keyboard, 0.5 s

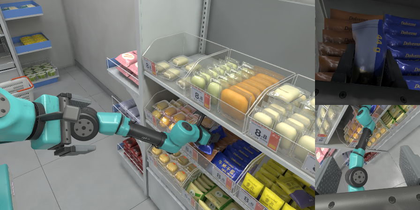R -161 334 404, 61 56 55, 19 58 -80, 94. L 253 728 815, 81 43 40, 47 -6 -88, 39. Camera 839, 0 57 82, 100 0 0

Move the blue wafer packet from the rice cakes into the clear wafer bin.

L> d3 f11 w2 x1
